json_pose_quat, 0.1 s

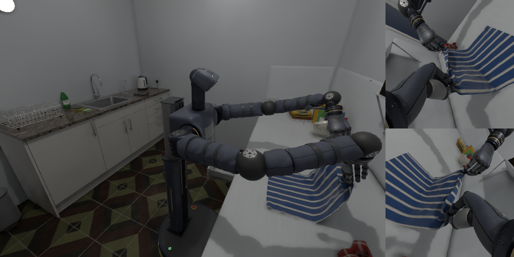R 700 -105 1087, 28 0 -96, 3 100 1, 0, tips 13 40 124, 20 45 124, 5 51 126, -12 47 122, -28 49 109. L 699 138 1112, 28 0 -96, -3 100 -1, 0, tips 15 -42 124, 22 -53 126, 3 -46 125, -12 -47 122, -28 -49 109. Base. Camera 417 -806 1525, -41 82 -41, 90 44 -1
{"right": {"position": [0.700, -0.105, 1.087], "rotation": [0.139, 0.018, 0.990, 0.003], "gripper": 0.000, "thumb": [0.013, 0.040, 0.124], "index": [0.020, 0.045, 0.124], "middle": [0.005, 0.051, 0.126], "ring": [-0.012, 0.047, 0.122], "little": [-0.028, 0.049, 0.109]}, "left": {"position": [0.699, 0.138, 1.112], "rotation": [0.140, -0.016, 0.990, 0.000], "gripper": 0.000, "thumb": [0.015, -0.042, 0.124], "index": [0.022, -0.053, 0.126], "middle": [0.003, -0.046, 0.125], "ring": [-0.012, -0.047, 0.122], "little": [-0.028, -0.049, 0.109]}, "base": [0.000, 0.000, 0.000]}

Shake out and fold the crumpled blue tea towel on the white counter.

{"right": {"position": [0.680, -0.107, 1.076], "rotation": [0.117, 0.018, 0.993, 0.004], "thumb": [0.018, 0.068, 0.111], "index": [0.019, 0.032, 0.117], "middle": [0.005, 0.042, 0.122]}, "left": {"position": [0.679, 0.135, 1.101], "rotation": [0.116, -0.016, 0.993, -0.001], "thumb": [0.021, -0.080, 0.102], "index": [0.018, -0.026, 0.113], "middle": [0.005, -0.037, 0.119], "little": [-0.028, -0.050, 0.109]}}
